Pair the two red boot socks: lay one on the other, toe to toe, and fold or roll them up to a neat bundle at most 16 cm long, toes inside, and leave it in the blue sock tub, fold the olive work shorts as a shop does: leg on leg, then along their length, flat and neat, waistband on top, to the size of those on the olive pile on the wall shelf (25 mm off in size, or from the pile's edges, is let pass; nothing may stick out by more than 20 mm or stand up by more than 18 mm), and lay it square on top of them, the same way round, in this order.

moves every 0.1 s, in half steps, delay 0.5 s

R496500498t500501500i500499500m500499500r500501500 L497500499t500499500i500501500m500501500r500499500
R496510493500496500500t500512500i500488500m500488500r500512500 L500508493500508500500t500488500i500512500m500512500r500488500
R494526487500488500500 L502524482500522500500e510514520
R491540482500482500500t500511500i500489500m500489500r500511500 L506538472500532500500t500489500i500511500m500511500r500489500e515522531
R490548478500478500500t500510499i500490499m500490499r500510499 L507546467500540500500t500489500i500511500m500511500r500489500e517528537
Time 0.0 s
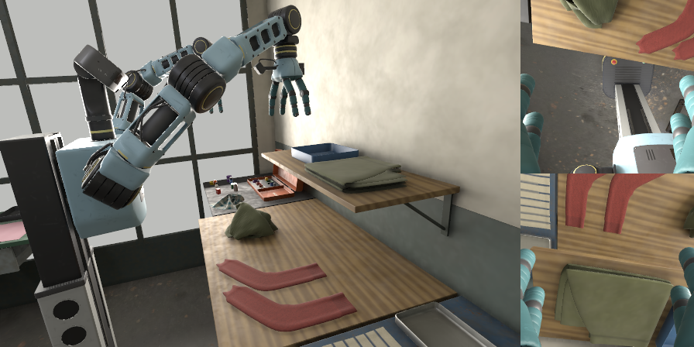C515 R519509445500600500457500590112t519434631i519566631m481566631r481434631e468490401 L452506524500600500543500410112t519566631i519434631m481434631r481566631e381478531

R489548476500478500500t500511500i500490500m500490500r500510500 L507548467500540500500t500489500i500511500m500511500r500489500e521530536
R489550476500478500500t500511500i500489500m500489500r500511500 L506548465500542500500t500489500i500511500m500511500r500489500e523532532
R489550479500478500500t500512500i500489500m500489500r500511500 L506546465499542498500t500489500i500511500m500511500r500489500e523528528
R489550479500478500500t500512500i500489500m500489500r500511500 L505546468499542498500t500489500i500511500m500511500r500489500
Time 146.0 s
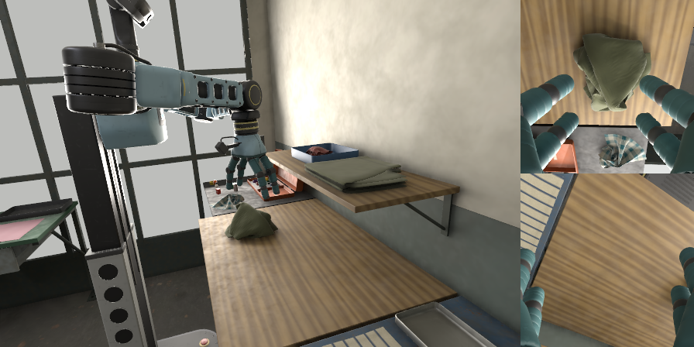C515 R491553416500600500428500570112t519434631i519566631m481566631r481434631e442490358 L482561529504600501403504475051t518533631i519466631m481467631r481533631e431510588

L452594510
L459596510
L465600508
L471602507
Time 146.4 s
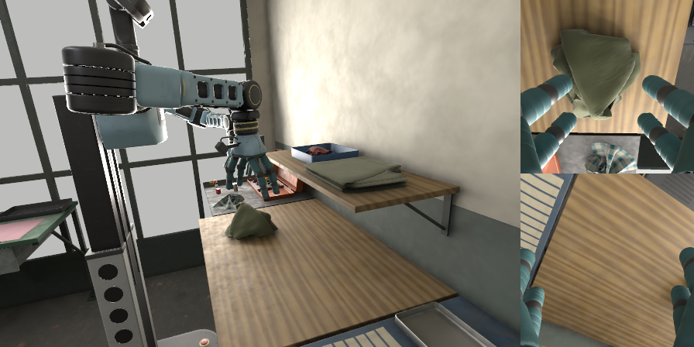C515 R491553416500600500428500570112t519434631i519566631m481566631r481434631e442490358 L472576531502600500404502474055t518536631i519464631m481464631r481536631e424515591

L474604507
L474604507
L474596507
L482568505
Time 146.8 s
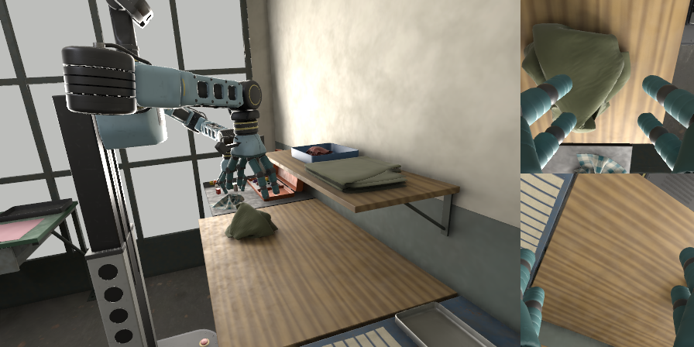C515 R491553416500600500428500570112t519434631i519566631m481566631r481434631e442490358 L464592532500600500404500473056t518536631i519464631m481464631r481536631e418520591

L488536503
hold
hold
L498500501
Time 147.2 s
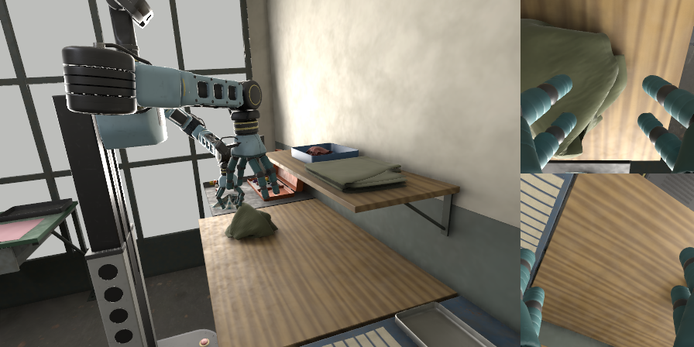C515 R491553416500600500428500570112t519434631i519566631m481566631r481434631e442490358 L460609534500600500404500473056t518536631i519464631m481464631r481536631e415526589

hold
L500510504t500498500i500504500m500504500r500496500
L500526507498500501500t500493499i500511499m500510499r500490499
L500544512t500497500i500505500m500504500r500495500
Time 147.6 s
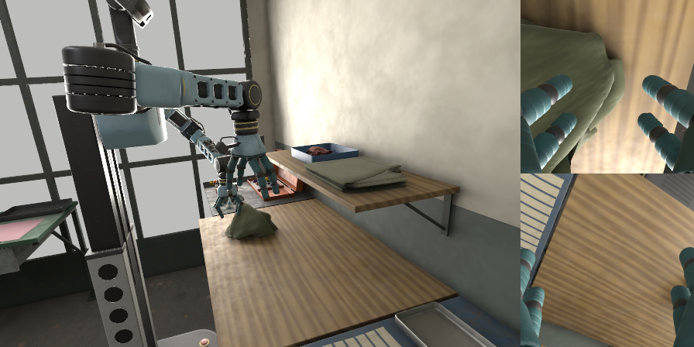C515 R491553416500600500428500570112t519434631i519566631m481566631r481434631e442490358 L458618534500600500404500473056t518536631i519464631m481464631r481536631e414529587

L500552514t500500501i500499500m500499500r500501500
L501556516t500503501e508514483
L500556514
L500558512
L499558510
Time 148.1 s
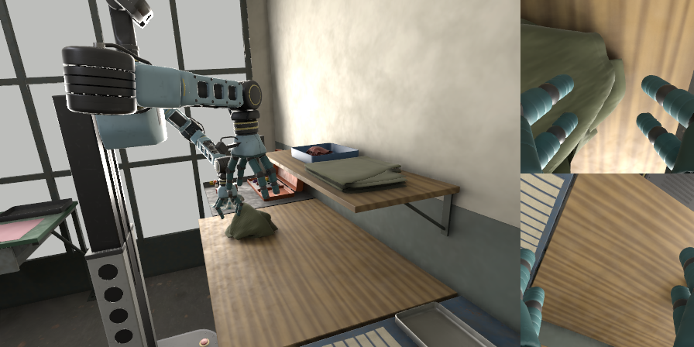C515 R491553416500600500428500570112t519434631i519566631m481566631r481434631e442490358 L458619535500600500404500473051t518534631i519467631m481467631r481533631e414529587

L500558504
L499558503
L498548501
hold
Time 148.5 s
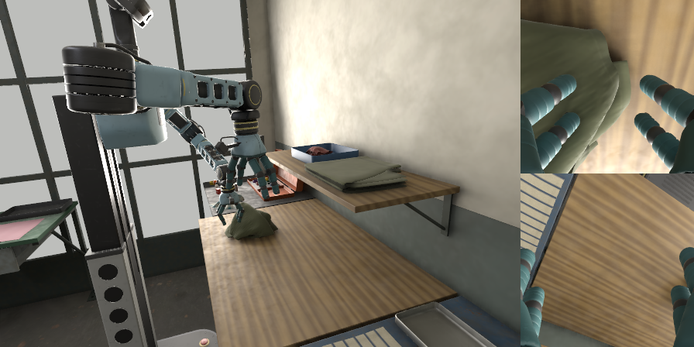C515 R491553416500600500428500570112t519434631i519566631m481566631r481434631e442490358 L458628537500600500404500473051t518534631i519467631m481467631r481533631e414532584

hold
L498504501
hold
Lm500500501
